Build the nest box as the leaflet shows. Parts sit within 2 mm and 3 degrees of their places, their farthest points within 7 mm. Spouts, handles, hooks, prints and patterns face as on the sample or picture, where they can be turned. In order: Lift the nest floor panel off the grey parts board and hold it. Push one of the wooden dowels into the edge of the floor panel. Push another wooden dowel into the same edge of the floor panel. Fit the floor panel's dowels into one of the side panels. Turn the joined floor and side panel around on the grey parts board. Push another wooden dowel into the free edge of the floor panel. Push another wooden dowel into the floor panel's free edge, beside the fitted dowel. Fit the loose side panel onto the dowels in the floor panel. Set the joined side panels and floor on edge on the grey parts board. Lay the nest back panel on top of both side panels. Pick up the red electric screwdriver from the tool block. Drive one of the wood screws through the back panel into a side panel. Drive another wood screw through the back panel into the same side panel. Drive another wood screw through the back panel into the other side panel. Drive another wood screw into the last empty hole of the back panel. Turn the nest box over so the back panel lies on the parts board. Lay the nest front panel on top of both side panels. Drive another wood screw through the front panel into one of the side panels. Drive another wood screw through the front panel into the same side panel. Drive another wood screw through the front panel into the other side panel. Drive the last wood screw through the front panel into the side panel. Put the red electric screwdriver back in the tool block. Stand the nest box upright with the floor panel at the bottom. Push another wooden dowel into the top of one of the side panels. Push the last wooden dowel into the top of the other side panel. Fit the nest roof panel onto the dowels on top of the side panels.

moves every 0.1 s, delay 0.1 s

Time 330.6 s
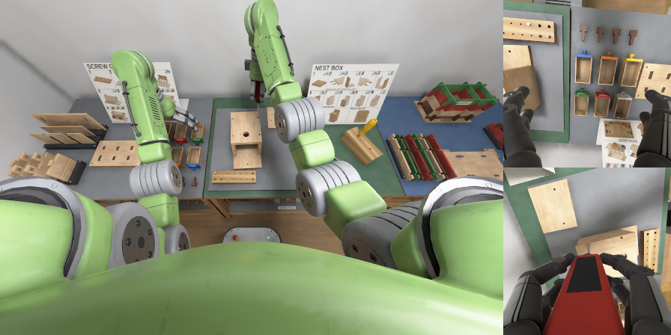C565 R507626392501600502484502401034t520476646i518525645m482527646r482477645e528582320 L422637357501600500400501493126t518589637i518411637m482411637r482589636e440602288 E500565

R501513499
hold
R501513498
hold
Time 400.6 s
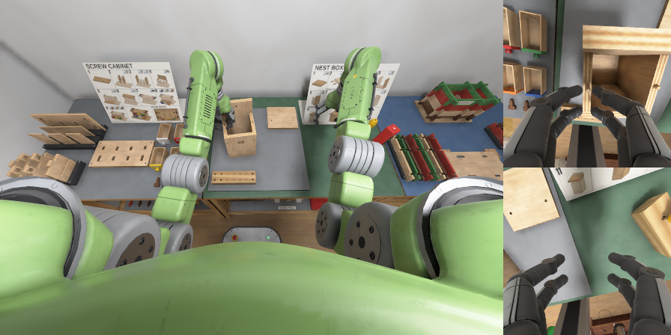C565 R581645373499600500597501476064t518460646i518540646m482540646r482461646e563593299 L470642366503600501599497515013t518515647i518485647m482485647r482514646e457603292 E500565

L501492499500500503500
hold
L499499498
hold
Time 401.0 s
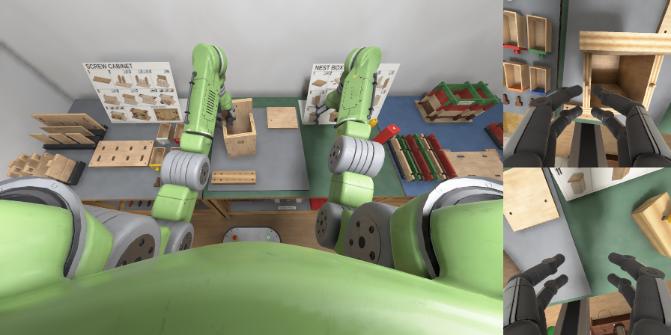C565 R581645374499600500597501476064t518460646i518540646m482540646r482461646e563593299 L470639366500600501599500515013t518515647i518485647m482485647r482514646e458600293 E500565

hold
Lt500496500i500504500m500504500r500498501
Lt500495500i500505500m500505500r500496501
L499500499t500495500i500505500m500506500r500496500
L499501499499500499500t500495500i500506500m500506500r500494500
L498503499t500495500i500506500m500506500r500494500
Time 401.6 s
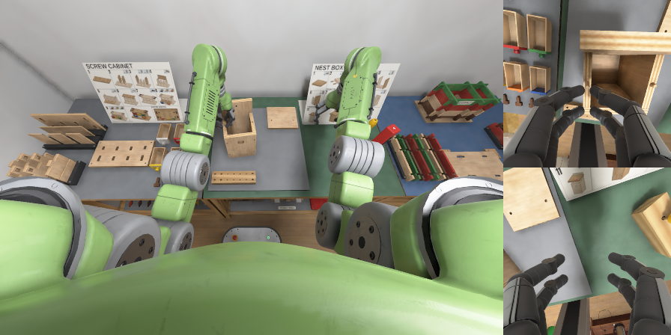C565 R581645374499600500597501476064t518460646i518540646m482540646r482461646e563593299 L470639366500600500599500515005t518510647i518489647m482490647r482512647e458600293 E500565

L498506499t500495500i500506500r500495500
L499508498t500496498i500507497m500507497r500494497
L499509498t500483491i500525486m500525486r500475486
L499511498t500488494i500518491m500519491r500482491
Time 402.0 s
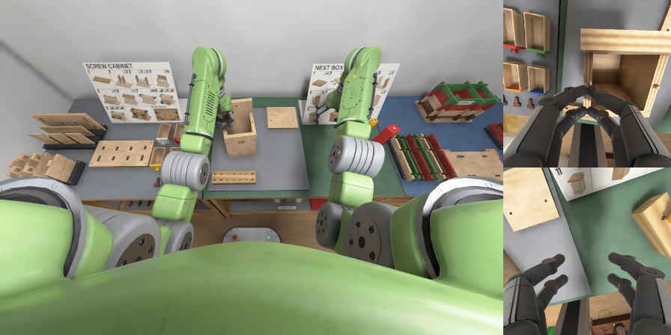C565 R581645374499600500597501476064t518460646i518540646m482540646r482461646e563593299 L470641366500600500599500515000t518506647i518494647m482494647r482507647e458601293 E500565

L499513498t500493497i500510495m500511495r500490495
L499514498t500495498i500509496m500509496r500492496
L499515498
L498517498r500491496
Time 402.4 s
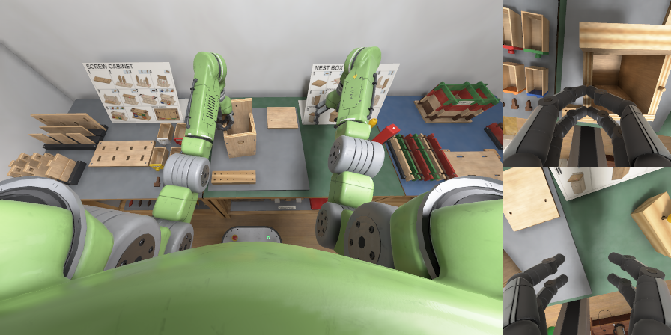C565 R581645374499600500597501476064t518460646i518540646m482540646r482461646e563593300 L470644367500600501599499515000t518504645i518493647m482495647r482507646e458604294 E500565

L497519498
L497519497
L497520497
L496520497
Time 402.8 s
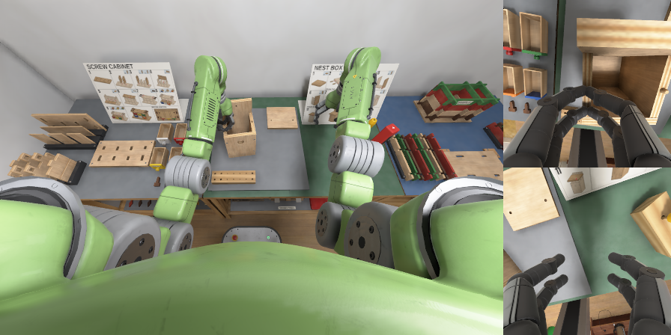C565 R581645374499600500597501476064t518460646i518540646m482540646r482461646e562593301 L470646368501600503599499515000t518503644i518493646m482495647r482507646e457606294 E500565

L496520497
hold
hold
R495502504501500499500t500495500i500506500m500505500r500494500 L497518497t500499500i500505498m500505498r500495498
R492505508503499499500t500489500i500512500m500511500r500488500 L497515497496500500500t501500500i500501500m500501500r500499500
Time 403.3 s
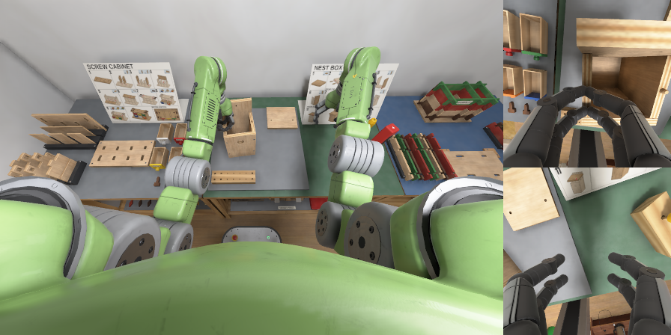C565 R581645375499600500597501476064t518460646i518540646m482540646r482461646e562593301 L470646368501600504599499515000t518502644i518493646m482495647r482507646e457606294 E500565

R487510514505498499500t500484500i500516500m500516500r500483500 L497509497497500500500t500501500i500499500m500499500r500501500
R482514519507497498500t500482500i500518500m500518500r500482500 L497502497t500502501i500499500m500498500r500501500
R476517524509496498500t500488500r500487500 L496493497499498500500t500503501i500499499m500497500r500502499
R473519526511495498500 L494485496500496500500t500503501i500498500m500497500r500502500
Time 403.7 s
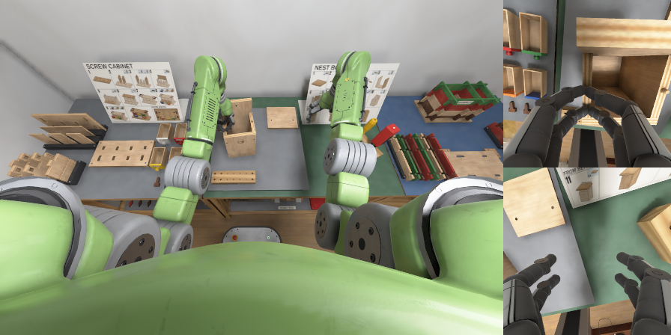C565 R576649380501600507598501478095t518444646i518555647m482555647r482445647e560597300 L470646367501600502599499515000t518503643i518491647m482494647r482509647e458605293 E500565

R472520527512494498500 L491480494499493500500t500511501i500492500m500489500r500508500
R473520527513495498500 L488481492498490500500t500517502i500487500m500484500r500513500
R474521527513495498500 L484485492498487500500t500520502i500484500m500481500r500517500
R473522528513495498500 L481490492499484500500
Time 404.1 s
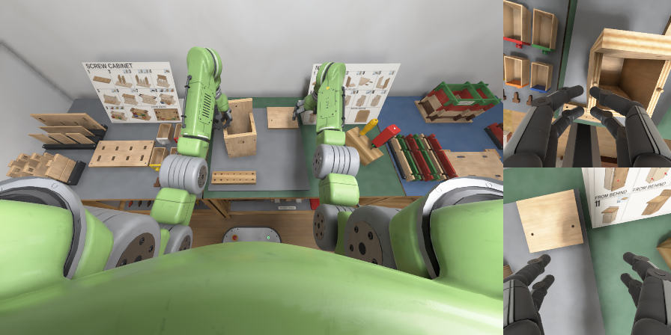C565 R565658392503597522599500486108t518438646i518562647m482562647r482438647e555605301 L467639365500600501597499525013t518514645i518485646m482485647r482515647e457601291 E500565

R473523529513495499500 L481494493499483500500
R473522529512494499500 L481496493499482500500
R474522528512495499500 L481497493499482500500
R475522526512495500500 L481497493500483500500i500499500
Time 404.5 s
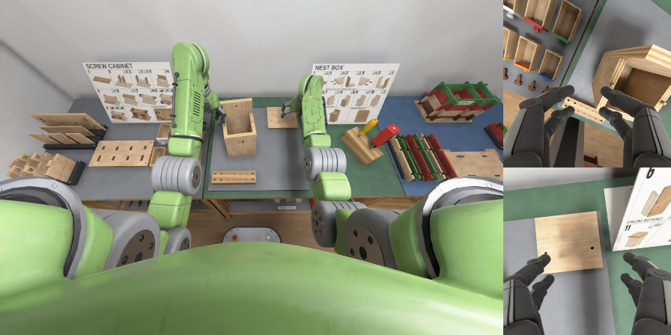C565 R554668405502592538600500494108t518438646i518562647m482562647r482438647e551610303 L459636362501600500587499549038t518527646i518473646m482472647r482528647e454599289 E500565

R480521521510496500500 L482496493500483500500
R485520515508497500500 L482496493500482501500
R491518508506498500500 L483497493500482501500
R496515503 L483497493500483500500
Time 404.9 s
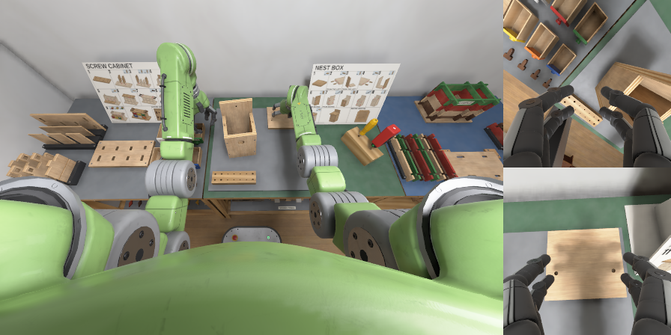C565 R545677415500586551600500500108t518438646i518562647m482562647r482438647e547612307 L450635359500600500571499570039t518528646i518472646m482472647r482528647e451600287 E500565

R499509501 L484497494500485500500
R500505499 L486497495499487500500
L491498496499491500500
L495499497500495500500
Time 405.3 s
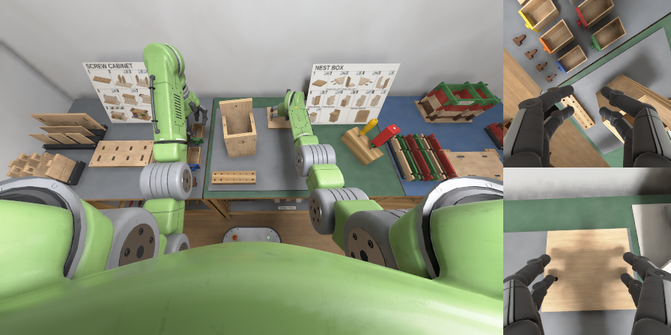C565 R543682417500585553600500500108t518438646i518562647m482562647r482438647e547613308 L443634357501600500553500585039t518528646i518472646m482472647r482528647e448599285 E500565

R501499499 L498499498
hold
hold
hold
Re500500502 Le500497501
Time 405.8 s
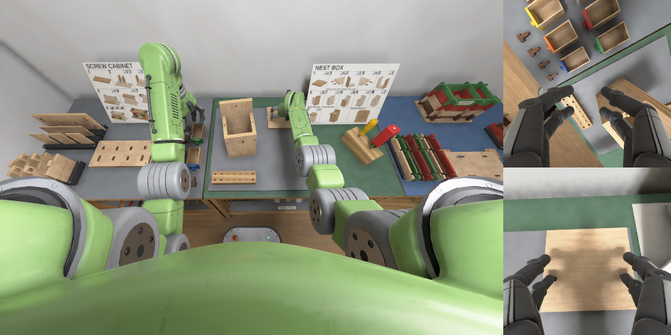C565 R543683417500585553600500500108t518438646i518562647m482562647r482438647e547613308 L442633357501600500549500587039t518528646i518472646m482472647r482528647e448599285 E500565

hold
hold
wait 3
R501500499
L501499498
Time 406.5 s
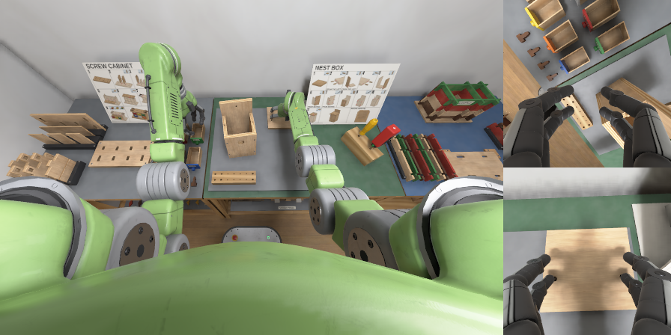C565 R543683417500585553600500500108t518438646i518562647m482562647r482438647e547614307 L442633357501600500549500587039t518528646i518472646m482472647r482528647e448598285 E500565

hold
R500499499
hold
L500500499
R500500498500499500500
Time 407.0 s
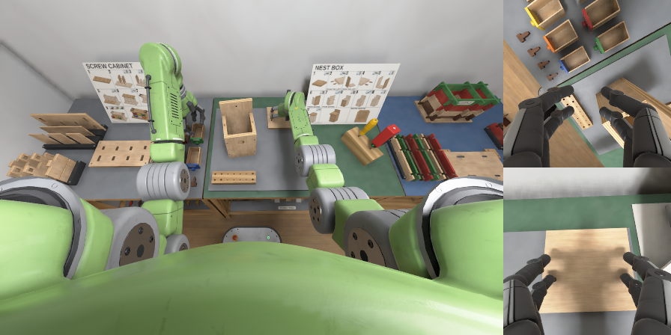C565 R544683417500585553600500500108t518438646i518562647m482562647r482438647e547614308 L442633357501600500549500587039t518528646i518472646m482472647r482528647e448598284 E500565

R500503498
R501505498
R501506498
R500506498
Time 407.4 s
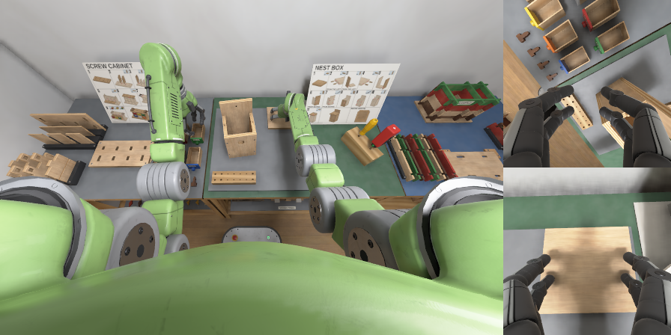C565 R544685417499585553600500501108t518438646i518562647m482562647r482438647e547614308 L442633357501600500549500587039t518528646i518472646m482472647r482528647e448598285 E500565

R500505498501499500500
R500505495500499500500
R500505491
R500505485498500499500
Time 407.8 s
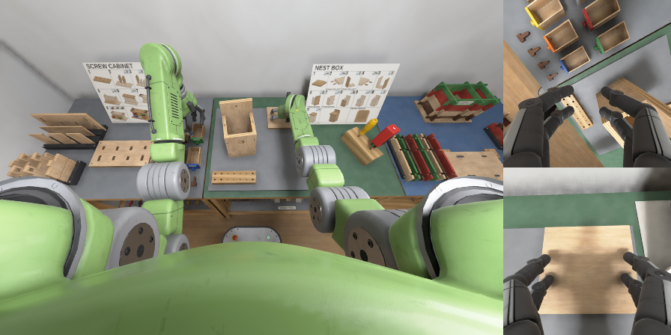C565 R544685417498584553600501502108t518438646i518562647m482562647r482437646e548614308 L442633357501600500549500587039t518528646i518472646m482472647r482528647e448598285 E500565

R500505477497500499500
R500505470497500499500m500501500
R500505467497500499500
R500505466496500499500m500502500
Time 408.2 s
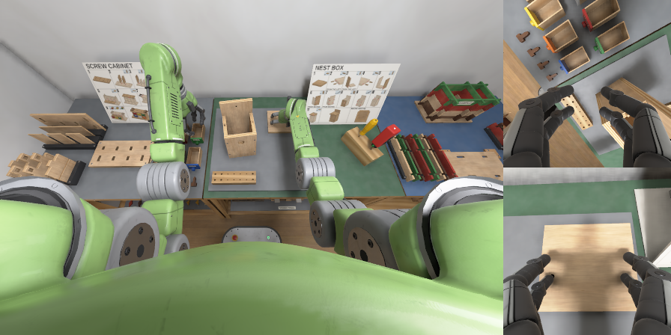C565 R544685407498586551600501501108t518438646i518562647m482562647r482437646e548619300 L442634357501600500549500587039t518528646i518472646m482472647r482528647e448598285 E500565

R501505466496500499500
R501505466496499499500
R501505467496499499500
R500505470496500499500m500502499r500501500
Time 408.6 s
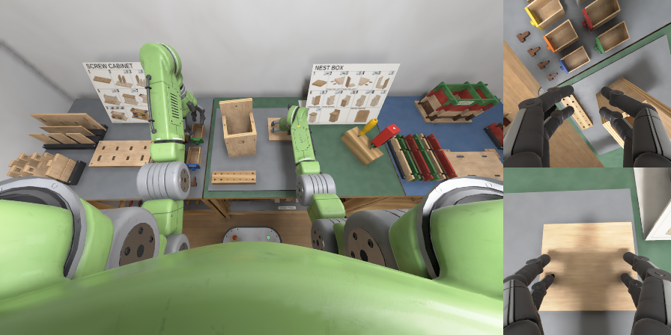C565 R544686394498588548600501502108t518438646i518562647m482562647r482437646e548624289 L442633357501600500549500587039t518528646i518472646m482472647r482528647e448598285 E500565

R500505475r500501501
R500504480498500499500
R501504484r500501501
R501501490498499499500
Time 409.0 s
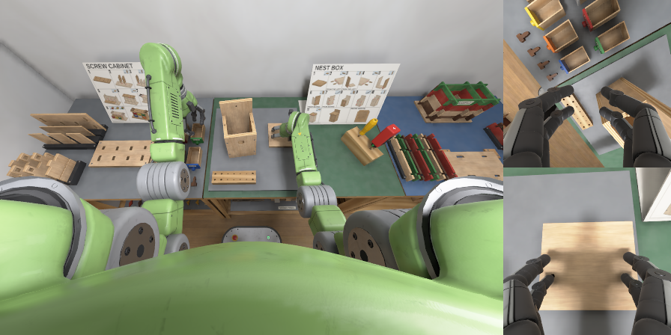C565 R544686386498589545600501501108t518438646i518562647m482562647r482437647e548627281 L442633357501600500549500587039t518528646i518472646m482472647r482528647e448598285 E500565

R500496493
R500492497
R500489499500500499500
R500492498m500499500r500500499
